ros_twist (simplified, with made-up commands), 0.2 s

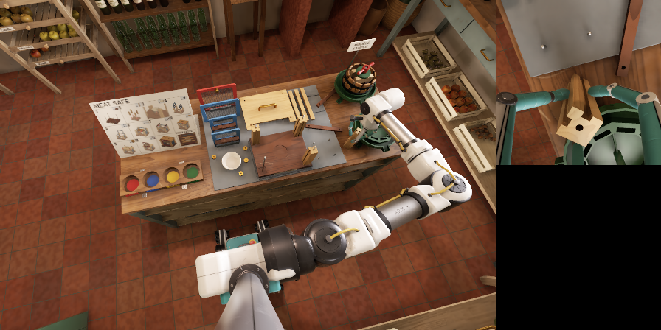R 451 -637 87, 0 0 -100, 71 -70 -1, 32, tips 0 -20 198, 21 11 199, -21 11 199. Base. Camera 52 -24 1073, 35 -7 -93, -21 -98 -1

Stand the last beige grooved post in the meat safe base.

twist: {linear: {x: 0.001, y: 0.002, z: 0.052}, angular: {x: 0.00, y: 0.00, z: 0.02}}
gripper: {position: 0.017}
thumb: {thumb_x: 0.000, thumb_y: 0.000, thumb_z: 0.000}
index: {index_x: 0.000, index_y: 0.000, index_z: 0.000}
middle: {middle_x: 0.000, middle_y: 0.000, middle_z: 0.000}
cmd_vel: {linear: {x: 0.000, y: 0.000}, angular: {z: 0.00}}
